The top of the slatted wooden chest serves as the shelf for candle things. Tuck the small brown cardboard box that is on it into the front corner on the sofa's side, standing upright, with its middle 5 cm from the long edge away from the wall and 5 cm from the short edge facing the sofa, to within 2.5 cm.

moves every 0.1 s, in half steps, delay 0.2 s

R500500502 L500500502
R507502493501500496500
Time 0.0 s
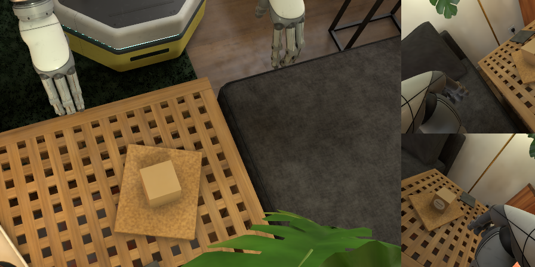C566 R448697363500600500534500406104t509490633i525612635m507613635r489613631e360664424 L547688388500600500466500594104t509510633i525388635m506387635r489387631e597653479

R518504479500500490500
R536506458501502484500
R553510437502502480500
R563512424500502478500
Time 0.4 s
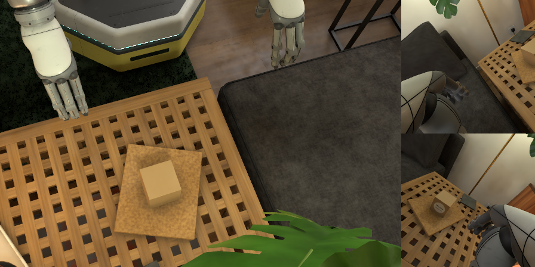C566 R450698361503600501534499406104t509490633i525612635m507613635r489613631e361665423 L547688388500600500466500594104t509510633i525388635m506387635r489387631e597653479

R568514421501502476500 L502502502
R570514422499502473500
R570516422499502471500
R568522421499502471500
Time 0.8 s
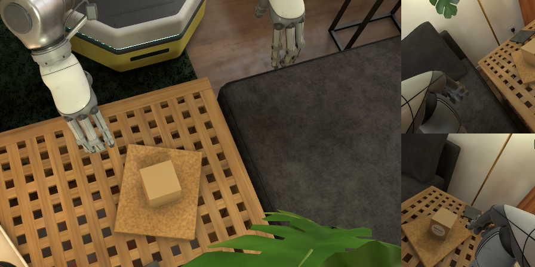C566 R466700344521598503532496405104t509490633i525612635m507613635r489613631e373669418 L547688388500600500466500594104t509510633i525388635m506387635r489387631e597653479

R568526423499502473500
R561528434499504475500e575502480
R552530449498504477500
R537530466497502481500
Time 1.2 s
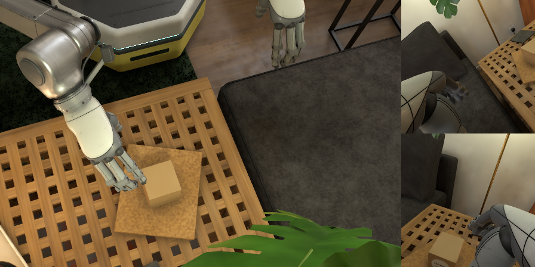C566 R481705327540592505530492405104t509490633i525612635m507613635r489613631e390672414 L547688388500600500466500594104t509510633i525388635m506387635r489387631e597653479

R522526482499502485500
R509516494
R502508498499502496500
hold
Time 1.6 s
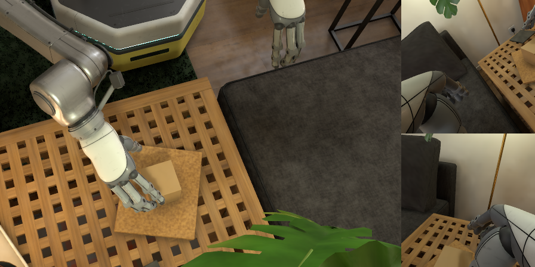C566 R489710321550586505528489405104t509490633i525612635m507613635r489613631e400672412 L547688388500600500466500594104t509510633i525388635m506387635r489387631e597653479

R500502502
hold
hold
R500500502
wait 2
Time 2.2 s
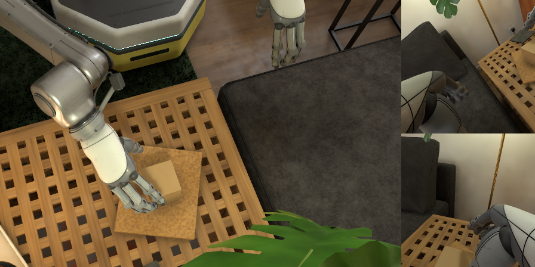C566 R489711321551586504527488404104t509490633i525612635m507613635r489613631e400673413 L547688388500600500466500594104t509510633i525388635m506387635r489387631e597653479

R504514503t500502501i500498501m500498500r500498500
R509530504t501505501i500495501m500495500r500495500
R517548505t501505500i500496500m500495500r500495500
R520558504t501505500i500499499m500495500r500495500
R520558504t501504500m500495500r500495500
